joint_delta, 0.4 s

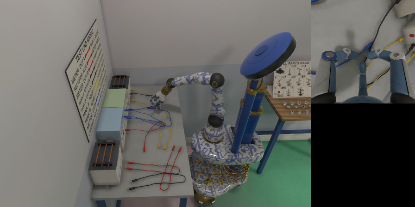R joints -57 3 -84 115 19 37 30, 499 -170 43, 50 -8 -86, 29 -92 26, 23, tips 0 -19 132, 17 9 133, -17 9 133. Torso joints 289. Base. Camera 474 1165 1134, 1 -78 -63, -100 1 -3

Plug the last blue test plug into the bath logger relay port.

R604534578487567508433500i500500500m500500500 B500500500
